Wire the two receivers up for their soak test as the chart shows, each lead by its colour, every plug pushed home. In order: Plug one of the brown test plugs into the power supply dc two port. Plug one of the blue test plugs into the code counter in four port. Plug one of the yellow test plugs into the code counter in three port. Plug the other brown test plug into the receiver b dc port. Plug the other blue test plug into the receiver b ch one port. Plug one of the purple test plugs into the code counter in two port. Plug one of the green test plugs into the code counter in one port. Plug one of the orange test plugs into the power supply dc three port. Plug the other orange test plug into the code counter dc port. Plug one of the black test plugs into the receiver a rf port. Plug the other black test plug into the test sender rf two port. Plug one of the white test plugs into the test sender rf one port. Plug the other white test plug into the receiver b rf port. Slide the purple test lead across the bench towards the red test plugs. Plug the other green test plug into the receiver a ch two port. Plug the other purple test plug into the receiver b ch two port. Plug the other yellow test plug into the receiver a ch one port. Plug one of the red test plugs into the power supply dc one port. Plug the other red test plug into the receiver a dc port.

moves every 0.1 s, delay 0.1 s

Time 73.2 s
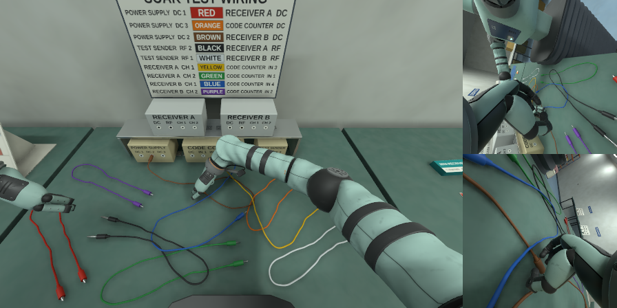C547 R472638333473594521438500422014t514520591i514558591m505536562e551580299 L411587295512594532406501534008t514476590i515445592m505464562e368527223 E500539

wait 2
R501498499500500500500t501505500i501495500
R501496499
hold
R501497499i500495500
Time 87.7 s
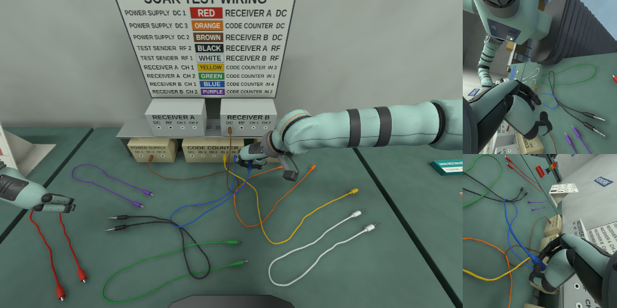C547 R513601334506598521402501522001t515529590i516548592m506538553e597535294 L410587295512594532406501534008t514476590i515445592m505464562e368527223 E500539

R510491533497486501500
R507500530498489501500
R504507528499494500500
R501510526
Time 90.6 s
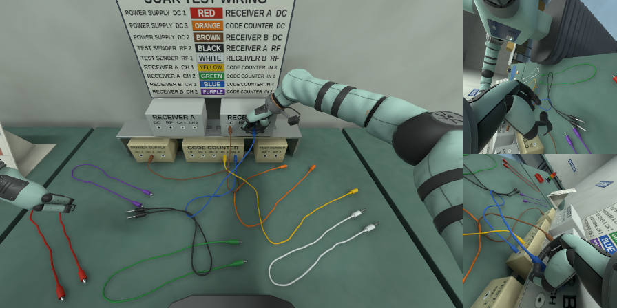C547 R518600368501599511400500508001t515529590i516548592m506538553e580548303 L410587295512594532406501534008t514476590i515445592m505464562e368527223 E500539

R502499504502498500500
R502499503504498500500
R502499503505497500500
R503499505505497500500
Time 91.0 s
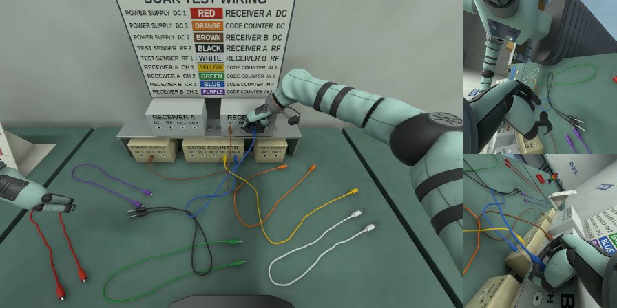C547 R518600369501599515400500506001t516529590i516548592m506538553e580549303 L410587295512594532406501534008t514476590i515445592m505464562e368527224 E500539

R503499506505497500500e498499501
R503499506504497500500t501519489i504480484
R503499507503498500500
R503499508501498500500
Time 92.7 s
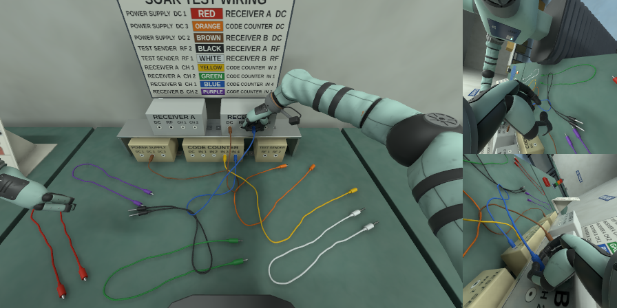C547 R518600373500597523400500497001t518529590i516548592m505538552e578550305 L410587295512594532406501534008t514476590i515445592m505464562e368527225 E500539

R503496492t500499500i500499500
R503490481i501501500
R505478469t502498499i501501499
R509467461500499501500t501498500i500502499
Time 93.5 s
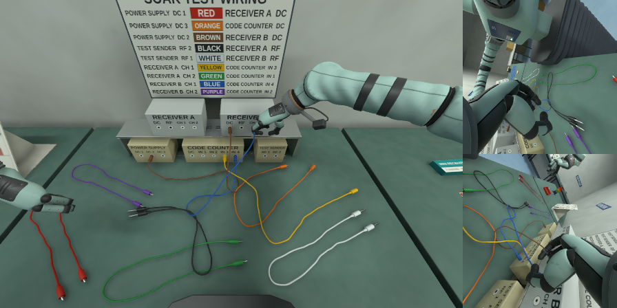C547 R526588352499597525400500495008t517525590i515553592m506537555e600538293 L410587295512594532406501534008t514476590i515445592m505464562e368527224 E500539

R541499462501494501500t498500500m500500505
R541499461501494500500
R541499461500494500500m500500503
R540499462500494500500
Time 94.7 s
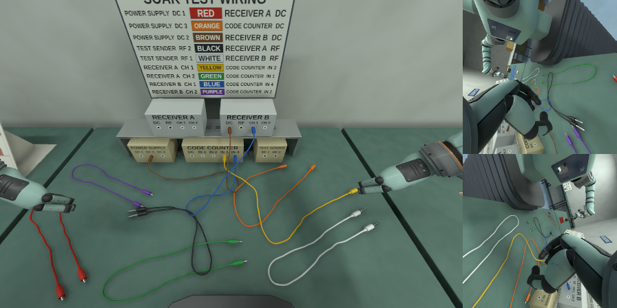C547 R576588305490594532404499472009t515524590i515554592m506537562e629525234 L410587295512594532406501534008t514476590i515445592m505464562e367527224 E500539

R518499482500497500500e502510478
R509499491e501505491
hold
R500499499
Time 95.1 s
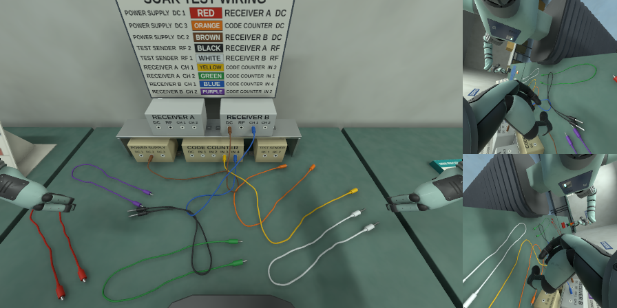C547 R586587295488594532406499467009t515524590i515554592m506537562e629527224 L410587295512594532406501534008t514476590i515445592m505464562e367527224 E500539

hold
hold
hold
R499499498
hold
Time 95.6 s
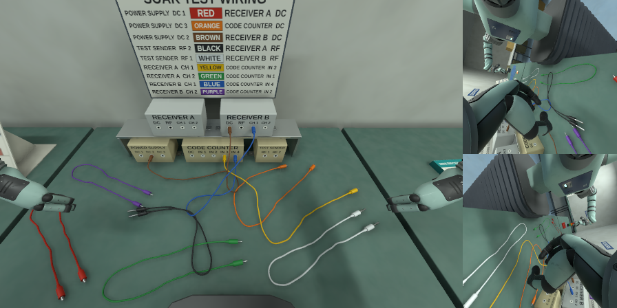C547 R586588295488594532406500467009t515524590i515554592m506537562e629527224 L410587295512594532406501534008t514476590i515445592m505464562e368527224 E500539

hold
hold
L499500500500499501500
L496503502501497503500
L492508505502495506500
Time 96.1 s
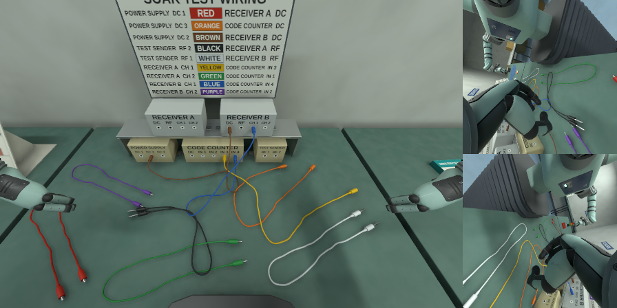C547 R586588295488594532406500467009t515524590i515554592m506537562e629527224 L410588295512594532406500534008t514476590i515445592m505464562e368527224 E500539

L487513508503492509500
L482516512505489512500
L478517516507488513500
L476516519510487514500
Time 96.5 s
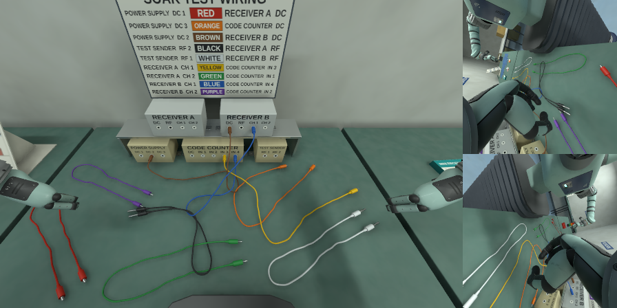C547 R586588295488594532406500467009t515524590i515554592m506537562e629527224 L405593299498593536404489524008t514476590i515445592m505464562e367527225 E500539

L474514522514488515500
L475511524518489515500
L479506525521492513500
L485501525523496510500
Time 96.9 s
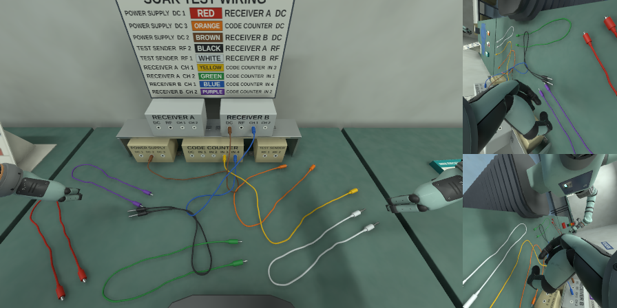C547 R586588295488594532406500467009t515524590i515554592m506537562e629527224 L392601310468580550407464499008t514476590i515445592m505464562e367526226 E500539

L494497523524500507500
L503494519524505504500
L510494511522511502500
L513498501520516500500
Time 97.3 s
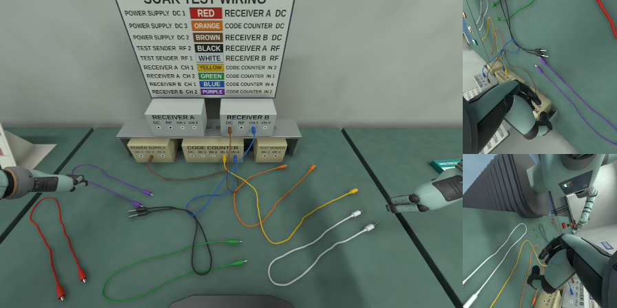C547 R586588295488594532406500467009t515524590i515554592m506537562e629527224 L388600321460558571411457485008t514476590i515445592m505464562e367527227 E500539

L515502490516519499500
L516506479512520499500e501500494
L517509472509521499500e500502492
L517509469506520498500e501501495
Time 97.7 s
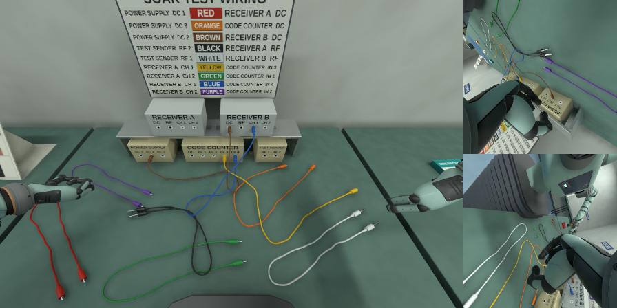C547 R586588295488594532406500467009t515524590i515554592m506537562e629527224 L395600319484534592408460499008t514476590i515445592m505464562e367526225 E500539

L516509468503519497500e501499497
L514508471501516497500e500500497
L511506476499512497500e500500498
L508504482499509498500
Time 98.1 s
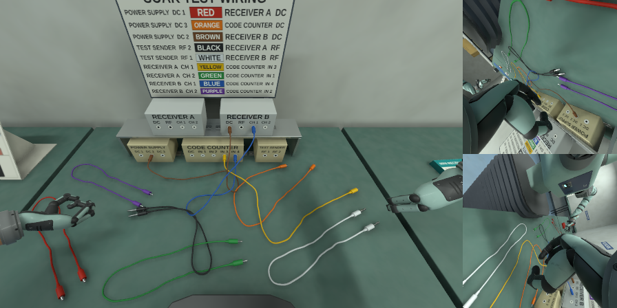C547 R586588295488594532406500467009t515524590i515554592m506537562e629527224 L404604306511529595410463522008t514476590i515445592m505464562e368526222 E500539

L504502490500505499500
L501500496500502499500
hold
hold
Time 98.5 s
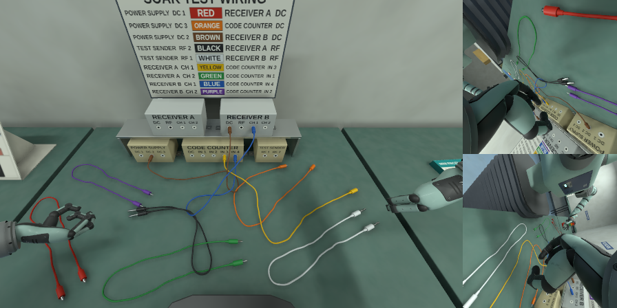C547 R586588295488594532406500467009t515524590i515554592m506537562e629527224 L406606301520529594411465530008t514476590i515445592m505464562e368526222 E500539

hold
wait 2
L503498500501502500500
L508498502502508500500
L515498504503515500500
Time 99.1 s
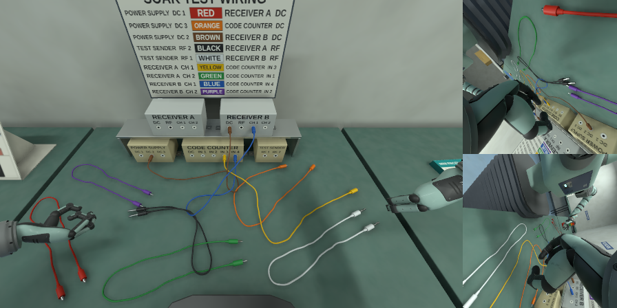C547 R586588295488594532406500467009t515524590i515554592m506537562e629527224 L407606301523528593412465533008t514476590i515445592m505464562e368526223 E500539

L521498505504521500500
L526500503504527500500
L529503499502534501500
L528506496500539504500
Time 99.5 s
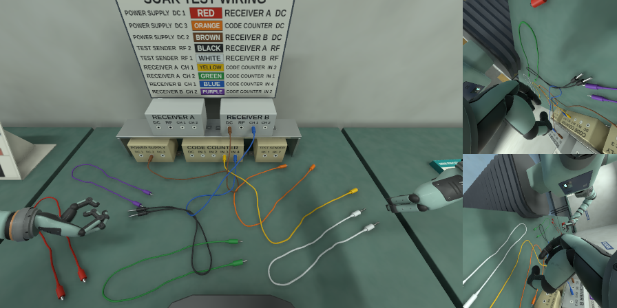C547 R586588295489594532406500467009t515524590i515554592m506537562e629527224 L416606302550524583425463555008t514476590i515445592m505464562e366529232 E500539

L522511493498541507500e505511546
L515515493496543512500
L506516497494543517500
L497517503492539522500e519511552
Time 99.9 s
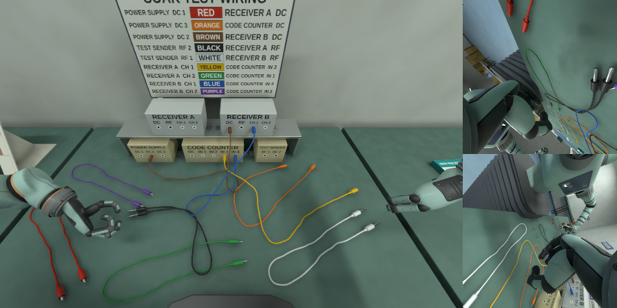C547 R586587295489594532406500467009t515524590i515554592m506537562e629527224 L428612298588536530486461591008t514476590i515445592m505464562e369535252 E500539

Re500499502 L491515511493535527500e523511549
L487510520495530530500e527507546
L488504526498524531500e529506542
L490500528500518530500e528505535
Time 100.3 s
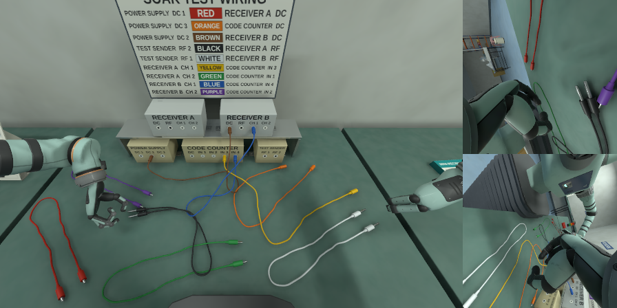C547 R586588295489594532406500467009t515524590i515554592m506537562e629527224 L422619303569570483545477586008t514476590i515445592m505464562e378539273 E500539

L493496529502513527500e527504530
L497494527503509523500e525504525
L499494521504506518500e520502518
L500494513504503513500e514500512
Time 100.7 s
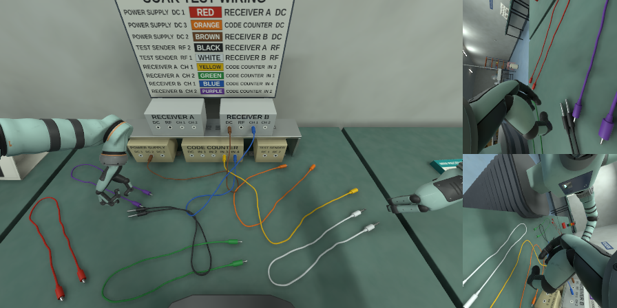C547 R586588295488594532406500467009t515524590i515554592m506537562e629527223 L418619315534591475565496576008t514476590i515445592m505464562e389541286 E500539

L500496506502501507500e508501507
hold
hold
hold
hold
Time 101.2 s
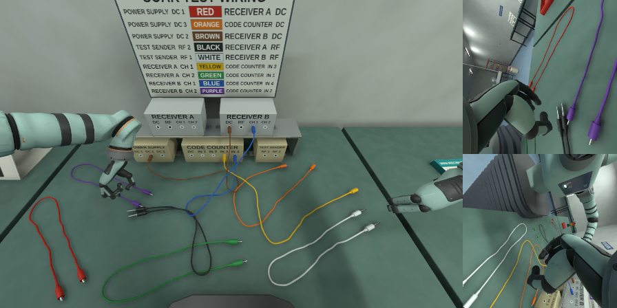C547 R586587295488594532406500467009t515524590i515554592m506537562e629527223 L418617318525594477566500575008t514476590i515445592m505464562e393540289 E500539

hold
hold
L499499499
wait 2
L500514499500501500500t500502500i500498500
L500529499t500503500
L500533499
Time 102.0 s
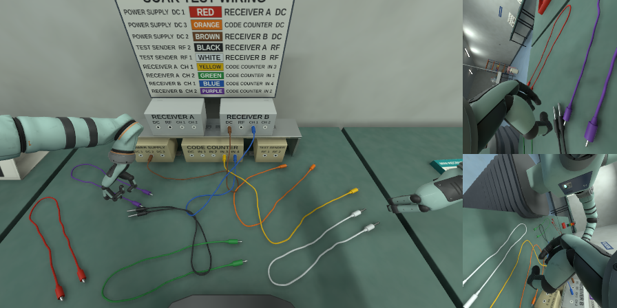C547 R586587295488594532406500467009t515524590i515554592m506537562e629527223 L418622318525594477567500574009t514476590i515445592m505464562e393542290 E500539

L501530500501501500500
L501524500
L500517499
L499511498
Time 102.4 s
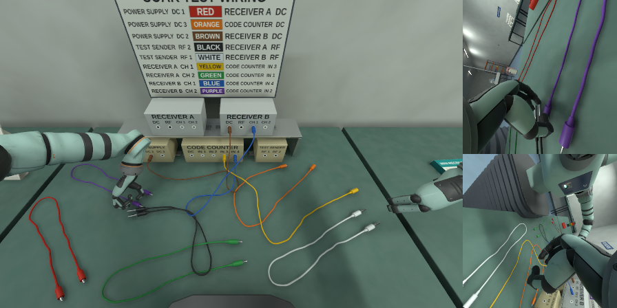C547 R586587295488594532406500467009t515524590i515554592m506537562e629527223 L418635318525594476568500574012t514478590i515443592m505464562e396551292 E500539

L499506499
L500503499
Li499499500
hold
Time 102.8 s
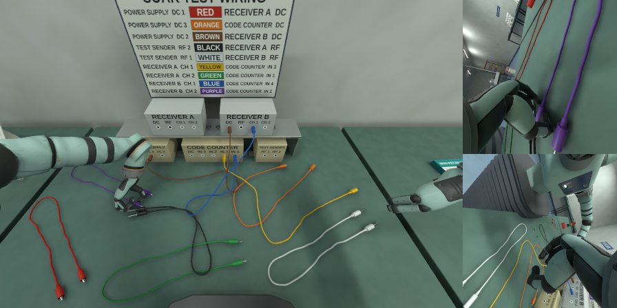C547 R586587295488594532406500467009t515524590i515554592m506537562e629527224 L418638318525594477568500574012t514478590i515443591m505464562e397554293 E500539

Li499499501
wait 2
L499499499t500496500i500504501
L499497499
Li500504501
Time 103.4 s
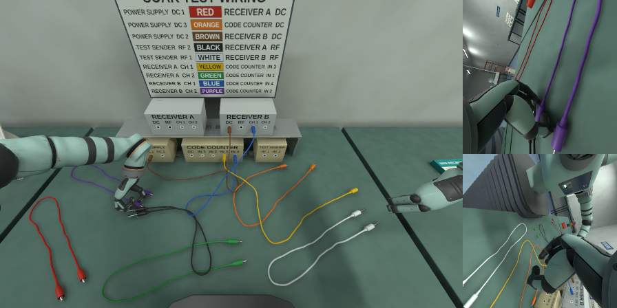C547 R586587295488594532406499467009t515524590i515554592m506537562e629527224 L418638318525594477568500574012t514478590i514443591m505464562e397554293 E500539

Lt501497500i501505500
Li501505500
Li501505500
Lt500502500i500501499
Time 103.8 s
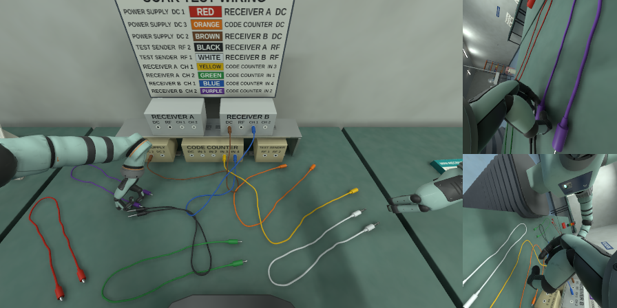C547 R586587295488594532406500467009t515524590i515554592m506537562e629527223 L418637318525594477568500574005t515474590i515448592m505464562e396553292 E500539

Lt500499499i500502498
L500497499t500496498i500504497m501500498
L500494499t500494497i501506497m501500497
L499490499t500495498
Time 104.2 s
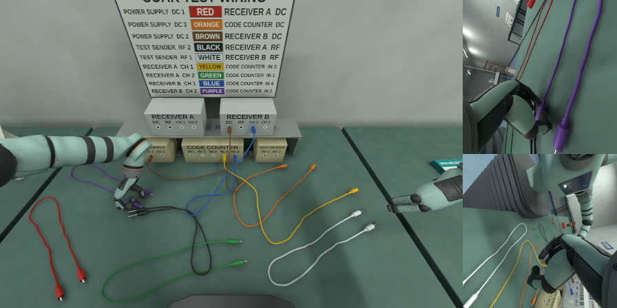C547 R586587295488594532406500467009t515524590i515554592m506537562e629527223 L418637318525594477568500574005t515475590i515450591m505464562e396553292 E500539

L499489499t501494498i501506498m500500497
L500492499m500500497
hold
Lt501493497m500500497
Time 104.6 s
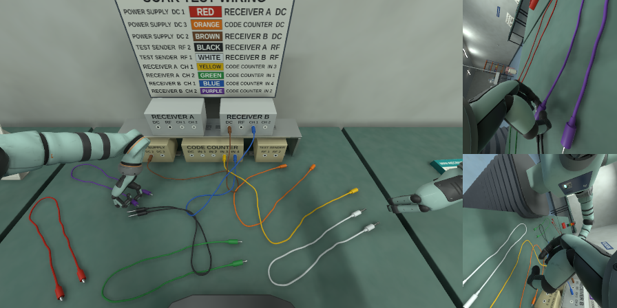C547 R586587295488594532406500467009t515524590i515554592m506537562e629527223 L418633318525594477568500574002t514473590i516452590m506464558e396551292 E500539

Li501506498
L499498499t501491496i501508497
L499491499500498500500t502484492i503513493m500499499
L500483499500495500500t503479488i504517488m500499499
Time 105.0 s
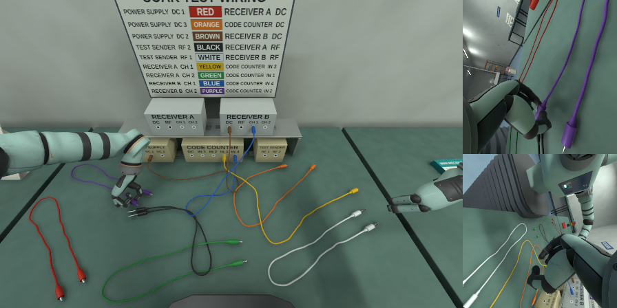C547 R586587295488594532406500467009t515524590i515554592m506537562e629527223 L418633318525594477568500574002t515473590i515452591m506464555e396551292 E500539

L502482500500491500500t503479487m500499499
L504484501501487500500t503479487i504519487m500499499
L507486502501484501500m500499499
L510487503500482501500
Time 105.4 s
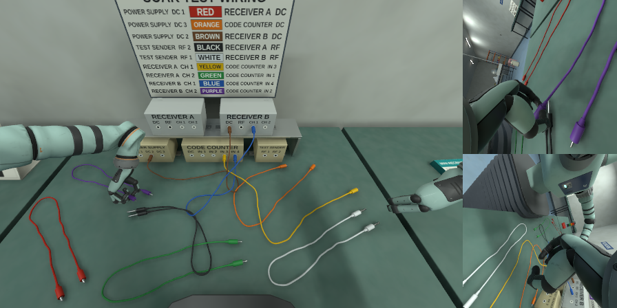C547 R586587295488594532406500467009t515524590i515554592m506537562e629527223 L419627319527594481557500582001t515472590i516452591m506463554e393547290 E500539

L512489504500482501500m500500499
L513490505500482501500
L513490505500482501500
L513491505501482501500
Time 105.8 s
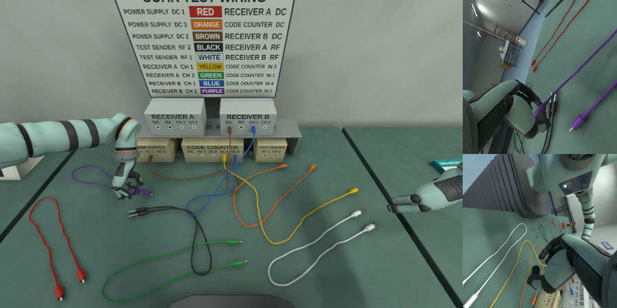C547 R586587295488594532406500467009t515524590i515554592m506537562e629527223 L425622321529595490532500595001t514471590i516453592m506462553e393548290 E500539

L514492505501482501500
L514492505500482500500
L514493506500482500500
L514493506500482501500
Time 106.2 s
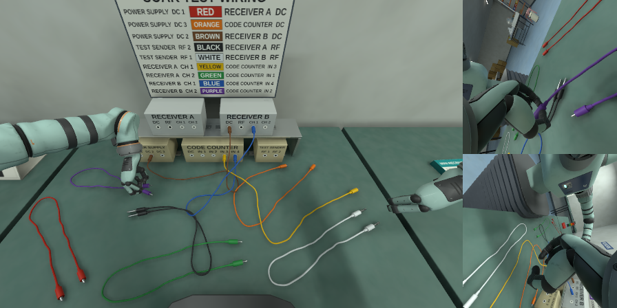C547 R586587295488594532406500467009t515524590i515554592m506537562e629527223 L431619324529596499505500600001t514471590i516453592m506462553e392549289 E500539

L515492506500482501500
L515493505500482501500
L514493505500483501500
L514492506500482500500
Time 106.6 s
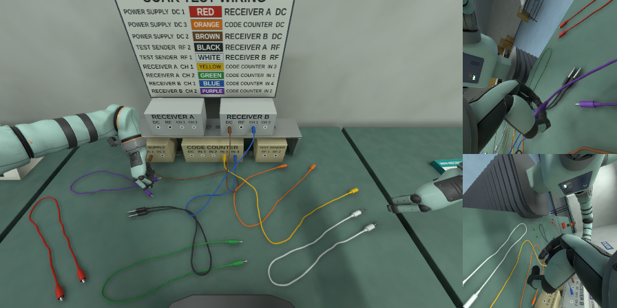C547 R586587295488594532406500467009t515524590i515554592m506537562e629527223 L437616328527596505480500598001t514471590i516453592m506462553e391552288 E500539

L515493506499482500500
L514493506499482501500
L514493506500482501500
L515492506500482500500
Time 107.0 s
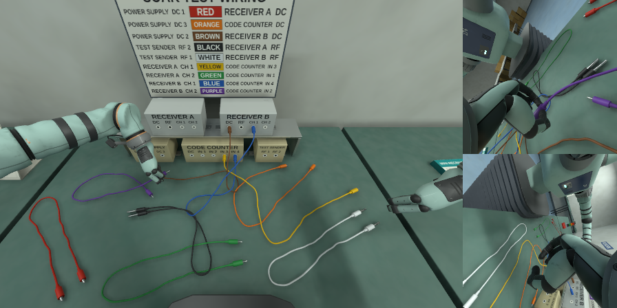C547 R586587295488594532406500467009t515524590i515554592m506537562e629527223 L444614331523597511454501589001t514471590i516453592m506462553e390553288 E500539

L514492506499482500500
L514493506499483501500
L514493506499482501500
L515492506500482500500
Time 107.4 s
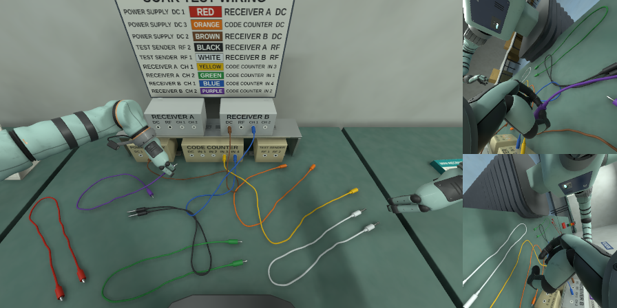C547 R586587295488594532406500467009t515524590i515554592m506537562e629527223 L450611334517597515431501573001t514471590i516453592m506462553e390555287 E500539

L515492506500482500500
L514493507499482500500
L514495507499482500500
L515496507499482500500
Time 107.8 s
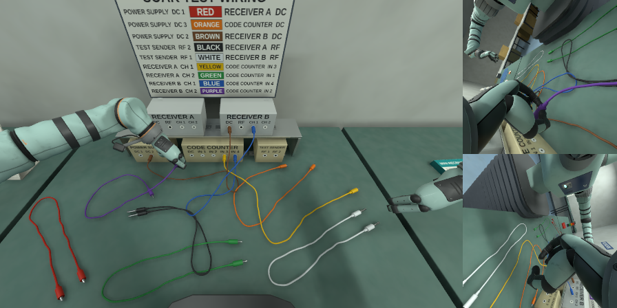C547 R586587295488594532406500467009t515524590i515554592m506537562e629527223 L458608338510598518412500548001t514471590i516453592m506462553e390555287 E500539

L515497507499482500500
L515499507499483500500
L514501506499483500500
L513503506499484500500
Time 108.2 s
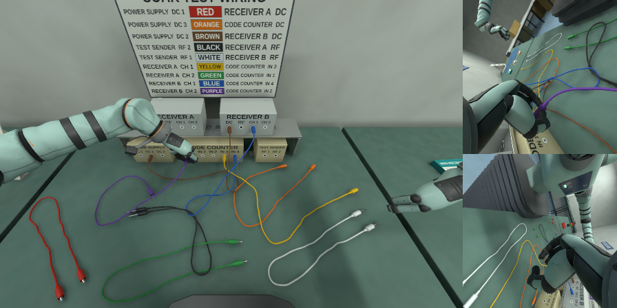C547 R586587295488594532406500467009t515524590i515554592m506537562e629527223 L464607342504598518402500522001t514471590i516453592m506462553e392556288 E500539

L512505506499487500500
L513510506500490500500
L516523508500494500500t505480488i504519486
L520535511
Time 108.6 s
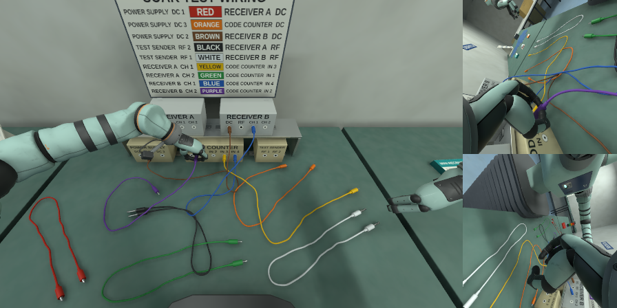C547 R586587295488594532406500467009t515524590i515554592m506537562e629527223 L470611345500599517400500501001t514471590i516453592m506462553e395558291 E500539

L519535511
L514529509
L510518508
L507508508
